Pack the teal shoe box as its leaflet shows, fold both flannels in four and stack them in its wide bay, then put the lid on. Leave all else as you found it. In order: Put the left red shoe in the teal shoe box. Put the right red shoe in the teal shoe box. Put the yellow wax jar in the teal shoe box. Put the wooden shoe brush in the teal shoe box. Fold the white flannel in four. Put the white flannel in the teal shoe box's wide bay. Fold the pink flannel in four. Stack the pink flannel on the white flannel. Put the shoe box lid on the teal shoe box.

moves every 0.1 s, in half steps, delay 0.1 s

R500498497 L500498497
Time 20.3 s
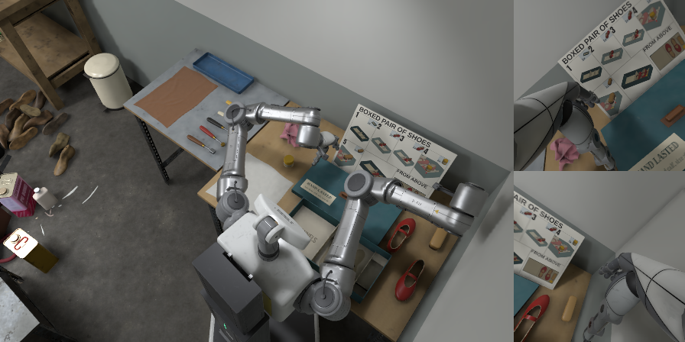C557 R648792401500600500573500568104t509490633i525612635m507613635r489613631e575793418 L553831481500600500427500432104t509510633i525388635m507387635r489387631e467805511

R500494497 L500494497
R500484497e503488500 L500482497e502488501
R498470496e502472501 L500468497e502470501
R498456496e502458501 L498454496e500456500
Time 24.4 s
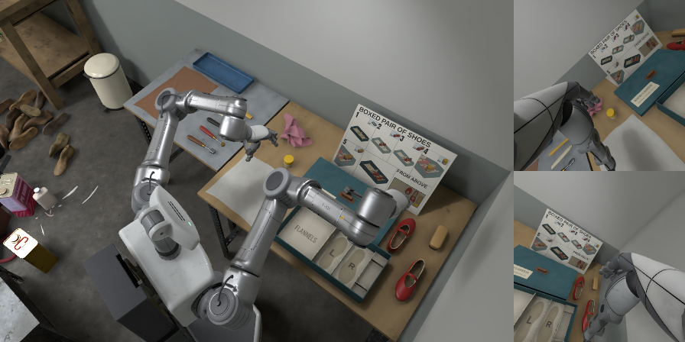C557 R578764380500600500578500563104t509490633i525612635m507613635r489613631e506764404 L489803467500600500422500437104t509510633i525388635m507387635r489387631e405777504

R531504533474492478500t501505501i500495501m500494500r500495500e518572506 L458514533t501495501i500506501m500506500r500506500
R553502559459492462500t501508500i500492500m500491500r500491500e528608503 L445520547t501492500i500509500m500509500r500509500
R571494578447496448500t502510500i500492499m500490500r500490500e538630493 L440522550t502490500i500508499m500510500r500510500
R582490588441498439500t502510500m500490500r500489500e549638474 L437520551t502490500m500510500r500510500
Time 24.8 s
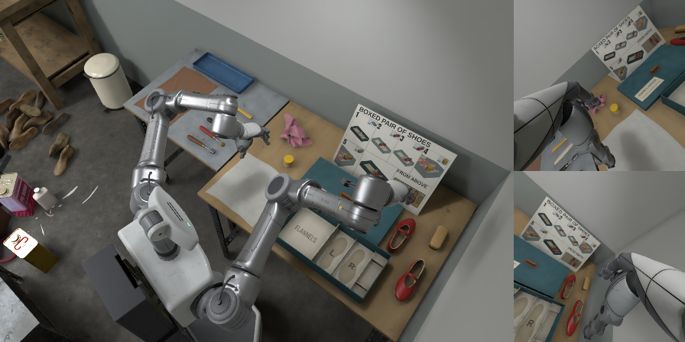C557 R584763387516597483575499566095t510495634i525606637m506607635r489608631e509777404 L482805473500600500422500437095t510505634i525395637m506393635r489393631e393778505

R584490588442498434500t502510500i500495499m500489500r500490500e561630455 L436520549t502490500i500505499m500511500r500510500
R586490586441498431500t502510500i500493500m500489500r500489500e569616437 L437520551t502490500i500507500m500511500r500511500
R587492584441496429500t501504500i500490500m500495500r500495500e578596421 L437520551t502489500i500510500m500511500r500511500
R587494584439494425500t501504500i500494500m500495500r500495500e590578400 L437520551t502489500i500511500m500511500r500511500
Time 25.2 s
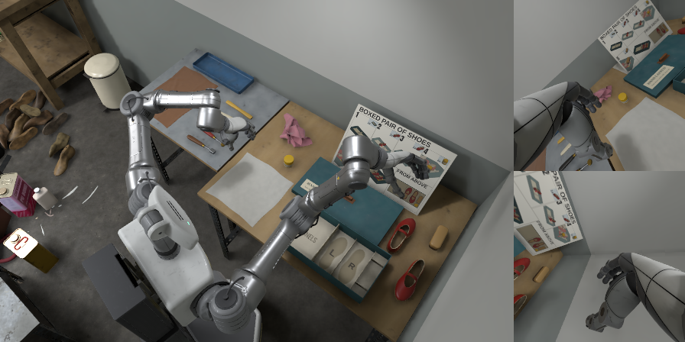C557 R605758407559557443573492567068t512509634i525596635m507592635r489592631e526806392 L466811486500600500422500437068t512490634i525405635m506408635r489408631e364777501

R586500579436490425500t501504500i500495500m500496500r500497500e581558401 L437520551t501496500i500511500m500505500r500505500
R585502570433486425500i500498500m500499500r500497500e556548417 L437520551t500497500i500505500m500505500r500505500
R580500567430482423500t501511500i500493500m500497500e546540425 L436520549t500498500i500505500
R573502562424478421500t500501500i500498500m500499500e548532416 L435520551t500501500i500501500m500501500r500502500
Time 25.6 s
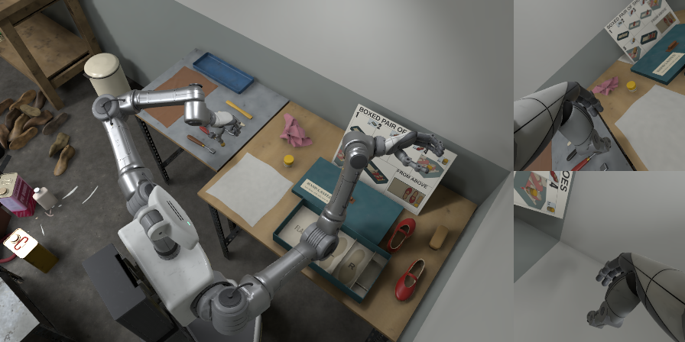C557 R624754424576488436563488577059t513514634i525589635m507589635r489589631e540816375 L453816497500600500422500437051t513483634i525416635m506417635r489416631e344767489

R568506553420472423500t500505500i500496500m500497500e552520407 L436520552t500495500i500504500m500501500
R557512540414466428500t499496500i500502500m500501500e557506390 L437520551t500499500i500501500
R544516525409464435500m500501500e558490381 L439520549t500497500i500501500
R526522509406464442500i500502500m500501500e559466367 L437520551t500500501
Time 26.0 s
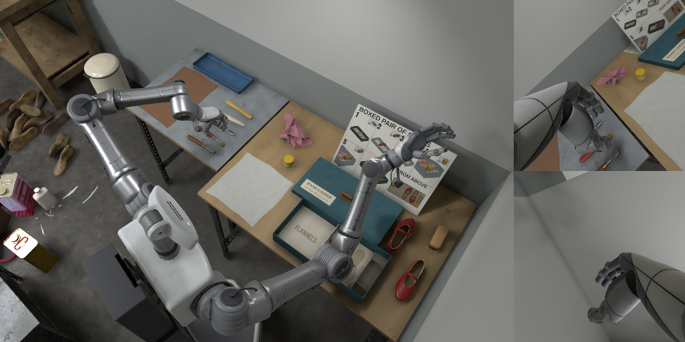C557 R636753438558422477544507589054t513517634i525587635m507587635r489588631e551818353 L439821509500600500422500437046t514480634i525419635m506419635r489418631e334752476

R508530496406464452500e556436357 L439520549t500500501
R489532482407464464500 L447516541t500501500
R478538469407468474500 L461512529t500500499
R469544457412472482500 L479504514
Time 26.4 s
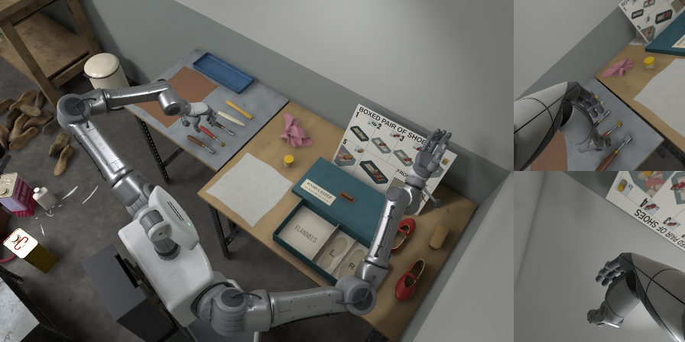C557 R635758441529412538532546583057t513515634i525588635m507588635r489588631e560806330 L428824518500600499422500437046t513480635i525419635m506419635r489418631e332747470

R466548452417478488500 L493500502
R464552451420482493500
R464552451424484495500e478392459
R465554454428486496500
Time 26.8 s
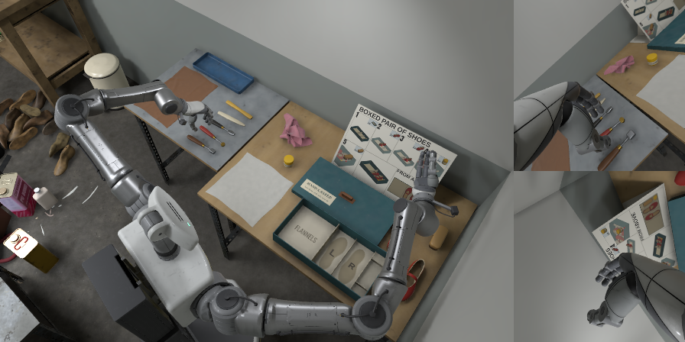C557 R626773433509454588528586542057t513514634i525588635m507588635r489588631e559769306 L426825520500600500422500437046t514480634i525419635m506419635r489418631e332746470

R468554456431488496500
R473554460432488494500
R476554462433488493500
R479554464439488492500 L498498499501500498500
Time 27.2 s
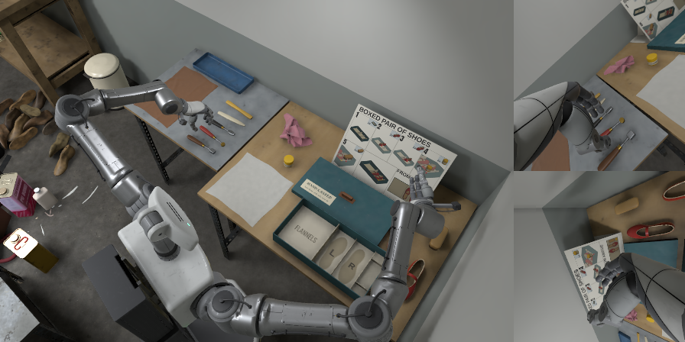C557 R620788425499502600531595498057t513514634i525588635m507588635r489588631e556758305 L426825520500600500422500437046t514480634i525419635m506419635r489418631e332746470

R484554468440488490500
R489554472440488490500e499476549
R494552475443486490500e500480557
R498554479447484488500e500488560
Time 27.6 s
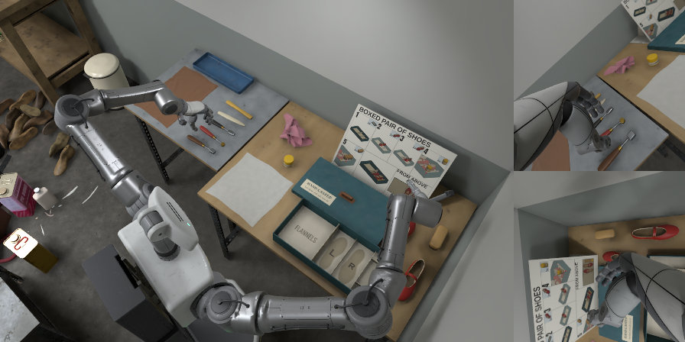C557 R617800419493539592538586466057t513514634i525588635m507588635r489588631e555754310 L426825520501600500422501437046t514480634i525419635m506419635r489418631e332746470

R503554480448484486500
R505552484449484485500
R508552486452484484500
R511550488455484487500
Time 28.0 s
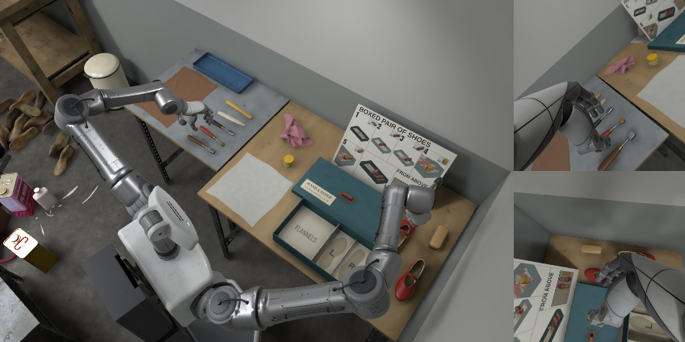C557 R618815413489574566553560441057t513514634i525588635m507588635r489588631e555753325 L426825520501600500422500437046t514480634i525419635m506419635r489418631e332746470

R513550490457482488500
R512548491458482486500
R512546491461484486500
R509542492465486487500e497520560
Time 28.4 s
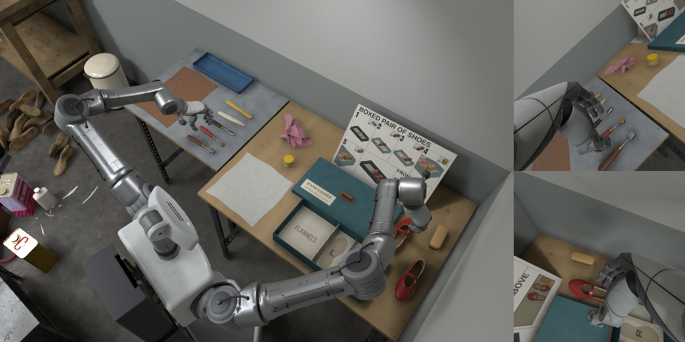C557 R621826411491592539566535434057t513514634i525588635m507588635r489588631e555757337 L426825520500600500422500437046t514480634i525419635m506419635r489418631e332746469

R507542490467486488500e495520556
R503538490468488489500
R499536492470490490500
R494530491475492494500
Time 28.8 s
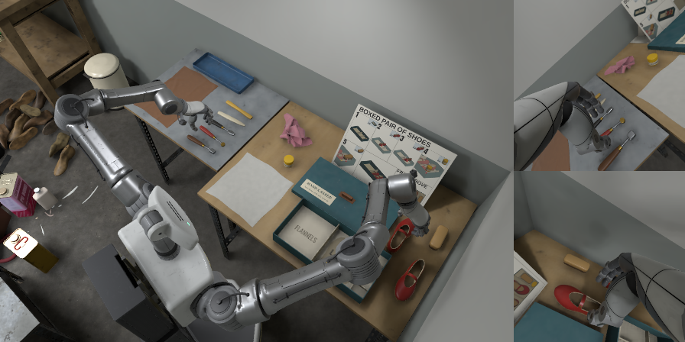C557 R622834408495598518574515435057t513514634i525588635m507588635r489588631e554759344 L426825520501600500422500437046t514480634i525419635m506419635r489418631e332746469

R492522491479494494500
R492514491485496496500
R493508492491496498500
R496502495
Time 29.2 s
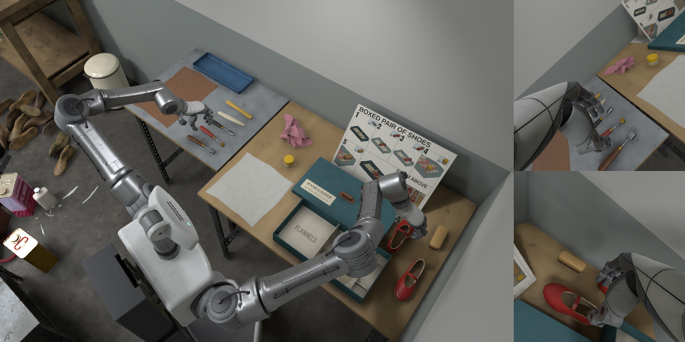C557 R621840406499600501578501437057t513514634i525588635m507588635r489588631e553762349 L426825520501600500422500437046t514480634i525419635m506419635r489418631e332746469

hold
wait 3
R499498494 L499496494
L498496493
hold
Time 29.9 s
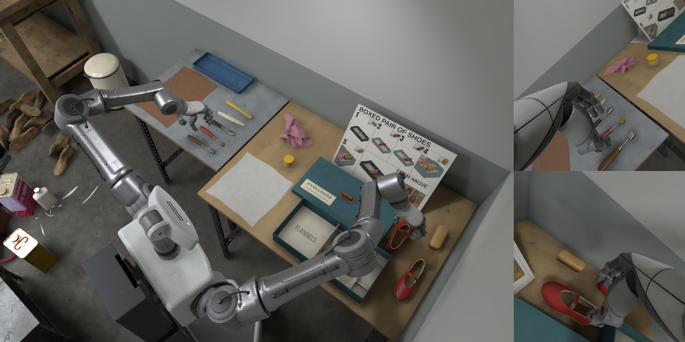C557 R621840406499600500578500438057t513514634i525588635m507588635r489588631e553762349 L426825520501600500422500437046t514480634i525419635m506419635r489418631e332746469

R498498496
hold
R498502499
R497528498
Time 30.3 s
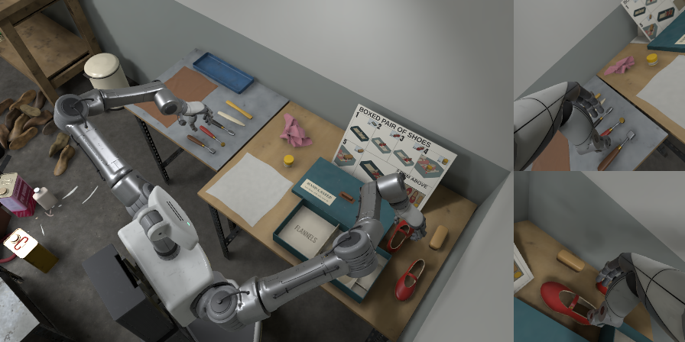C557 R621840406500600500578500438057t513514634i525588635m507588635r489588631e554762349 L426825519501600500422500437046t514480634i525419635m506419635r489418631e332746469

R494556498498502499500
R495572496e503542520
R495572496e504544521
R495566496e502540514
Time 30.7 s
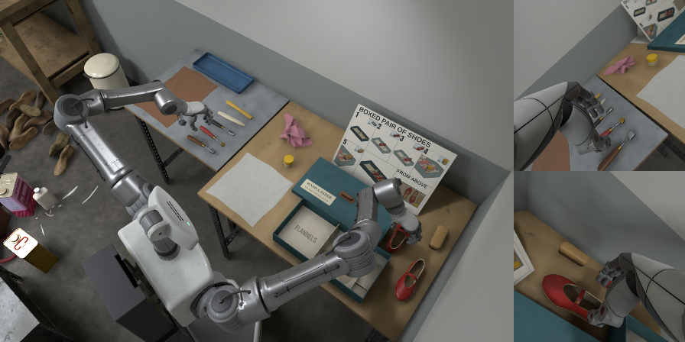C557 R620855406500600499578500437057t513514634i525588635m507588635r489588631e554770352 L426825520501600500422500437046t514480634i525419635m506419635r489418631e332746469

R498552496
R500542497
R498532499
R500518497501500498500
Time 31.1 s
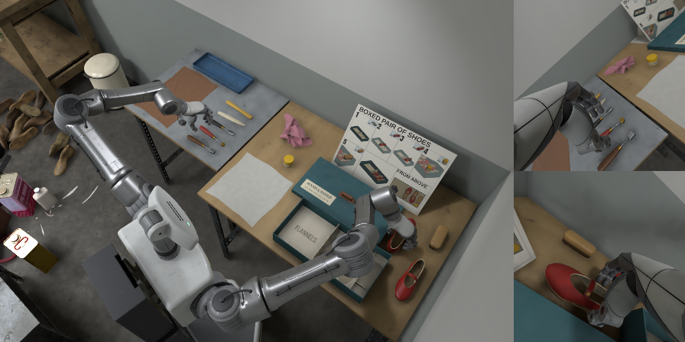C557 R620865406500600499578500437057t513514634i525588635m507588635r489588631e555776353 L426825519501600500422501437046t514480634i525419635m506419635r489418631e332745469

hold
hold
R498498496
Rt500502500i500498500m500498500r500498500
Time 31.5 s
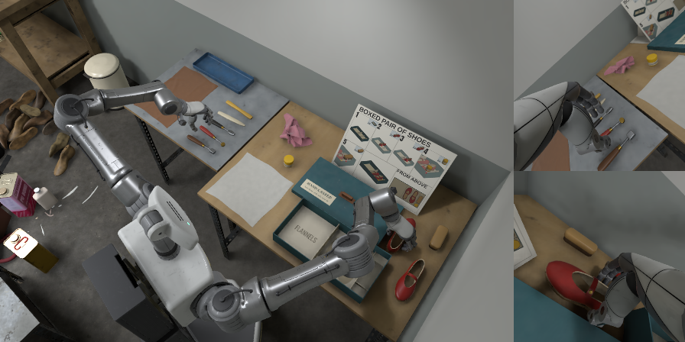C557 R620865406500600500578499437057t513514634i525588635m507588635r489588631e555776353 L426825519501600500422501437046t514480634i525419635m506419635r489418631e332745469

Rt501505500i500495500m500495500r500495500
Rt501509500i500492500m500491500r500492500
Rt502511500i500490500m500490500r500490500
Rt502510500i500489500m500489500r500489500
Rt500504499i500498499m500499499r500495500
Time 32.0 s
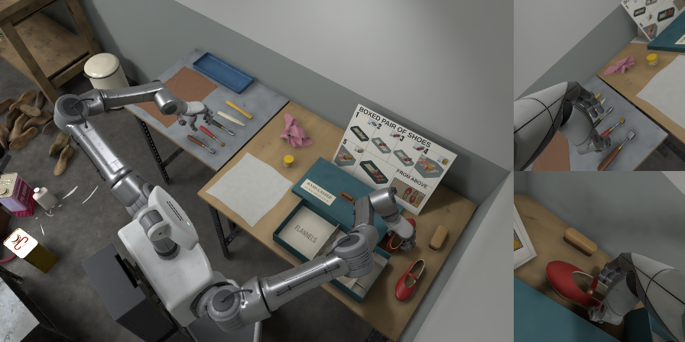C557 R620865406501600500578499437043t514521634i525581636m507579636r489579632e555776353 L426825519501600500422500437046t514480634i525419635m506419635r489418631e332746469

Rt501517496i499493498m500498498r500498499
Rt503530492i499488497m500495497r500496499
R500494497t503532491i499485497m500493498
R500468497t503532491i499482496m500490498r500496499
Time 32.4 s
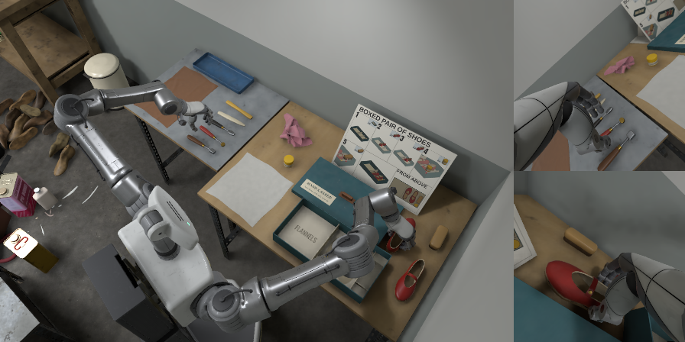C557 R620865406500600500578499437041t514522634i525580635m507579635r489579632e555776353 L426825520501600500422500437046t514480634i525419635m506419635r489418631e332746469

R500436497t503531491r500495499
R492404497502500501500t503531491e493442490
R480388493t503532490
R449404485504500505500t503532490m499491497
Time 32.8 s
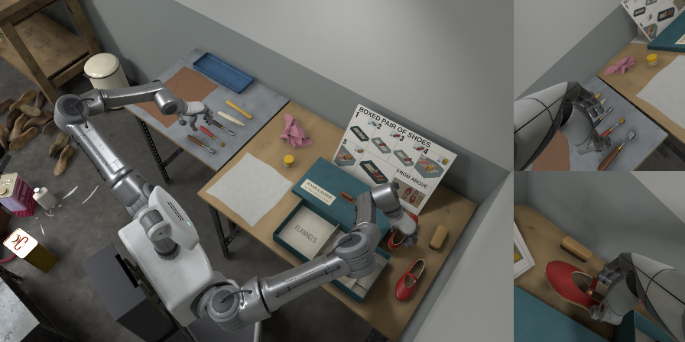C557 R619851406500600500578500437041t514522634i525580635m507578635r489578632e554764349 L426825519501600500422500437046t514480634i525419635m506419635r489418631e332746469

R416436475506500509500t503532490
R394472468509500512500t503532491e495442436
R385494467510500513500t503532491e496456442
R381504466509500514500t503532490e496468445
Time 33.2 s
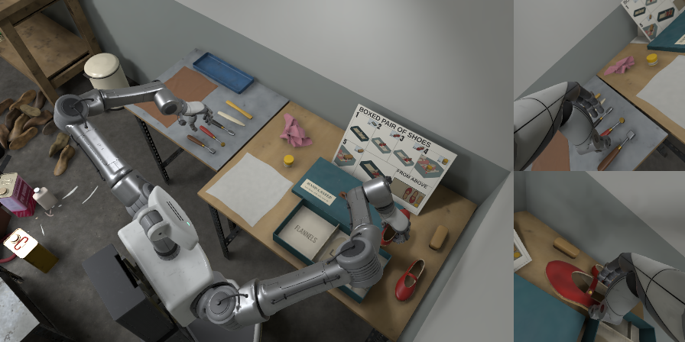C557 R600839401495600506578507437041t514522634i525580635m507578635r489579632e553750334 L426825519501600500422500437046t514480634i525419635m506419635r489418631e332746469

R381506466508500513500t503532490e495476449
R379506468508500513500t503532490e495480454
R381506466509500514500t503532490e495484456
R389506468509500514500t503532490
